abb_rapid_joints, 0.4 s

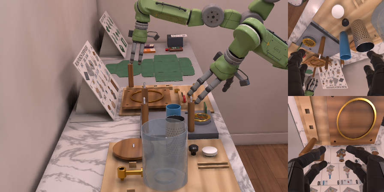R joints 15 28 63 15 40 -116 -56, 665 -344 199, 20 -2 -98, 18 98 1, 42, tips 18 -29 147, 18 29 147, -18 28 147, -18 -29 147. L joints 29 -19 90 50 95 -144 -100, 512 272 242, 33 -47 -82, 82 57 0, 126, tips 18 74 146, 18 -74 147, -18 -74 147, -18 74 146. Torso joints 822. Base. Camera 914 1474 697, -14 -93 -35, -99 17 -4
T_ROB_R: MoveAbsJ [14.8,28.2,62.8,14.8,40.1,-115.5,-55.6], vmax, fine, tool0;
T_ROB_R: g_MoveTo 42.2;
T_ROB_R: Set_thumb [18.4,-28.7,146.8];
T_ROB_R: Set_index [18.4,29.5,146.8];
T_ROB_R: Set_middle [-18.4,28.4,146.7];
T_ROB_R: Set_ring [-18.4,-28.5,146.8];
T_ROB_L: MoveAbsJ [29.1,-19.3,89.8,49.6,95.1,-144.5,-100.2], vmax, fine, tool0;
T_ROB_L: g_MoveTo 126.1;
T_ROB_L: Set_thumb [18.3,74.0,146.2];
T_ROB_L: Set_index [18.4,-74.1,146.8];
T_ROB_L: Set_middle [-18.4,-74.0,146.8];
T_ROB_L: Set_ring [-18.4,73.7,146.5];
Set_torso [821.6];
Set_base [0.0,0.0,0.0];

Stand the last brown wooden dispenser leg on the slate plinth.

T_ROB_R: MoveAbsJ [22.2,47.0,42.0,11.8,37.5,-108.1,-66.7], vmax, fine, tool0;
T_ROB_R: g_MoveTo 42.6;
T_ROB_R: Set_thumb [18.4,-29.4,146.7];
T_ROB_R: Set_index [18.4,29.2,146.8];
T_ROB_R: Set_middle [-18.4,28.7,146.8];
T_ROB_R: Set_ring [-18.4,-28.7,146.8];
T_ROB_L: MoveAbsJ [29.1,-19.3,89.9,49.6,95.2,-144.6,-100.2], vmax, fine, tool0;
T_ROB_L: Set_thumb [18.3,73.1,146.7];
T_ROB_L: Set_index [18.4,-74.0,147.0];
T_ROB_L: Set_middle [-18.4,-73.9,146.9];
T_ROB_L: Set_ring [-18.4,73.8,146.5];
Set_base [0.1,-0.1,0.0];
